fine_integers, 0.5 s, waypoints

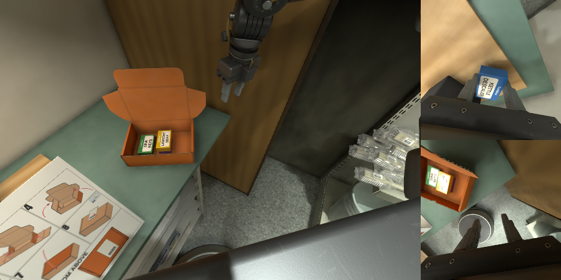R 543 -183 1028, 7 10 -99, 43 -90 -6, 43. L 319 722 818, 34 -1 -94, 4 100 0, 49. Base. Camera 123 -17 1387, 59 -14 -80, -23 -97 0
54306,-18296,102760,-29870,-6696,-1387,4341,31944,72179,81848,585,27909,-102,4911,0,0,0

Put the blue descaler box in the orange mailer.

54267,-18315,102784,-29868,-6696,-1396,4342,28982,71670,91518,574,27901,-97,3922,3,-2,0
